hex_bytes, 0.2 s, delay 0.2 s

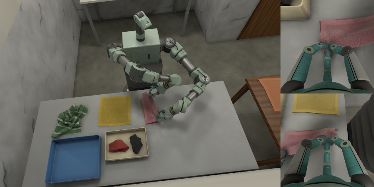R 24 1126 604, -70 71 -6, 27 35 90, 4, tips 0 -11 147, 8 5 147, -9 3 147. L 77 1188 426, -60 80 -5, -47 -31 83, 4, tips 0 10 147, 9 -4 147, -9 -4 147. Base. Camera 2029, -5 88 48, 100 5 0

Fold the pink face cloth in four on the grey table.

7ED8267F37D88087FEC5F8008008008008008008008008007F48007F6800800800C31800800800800800800800800800800800800
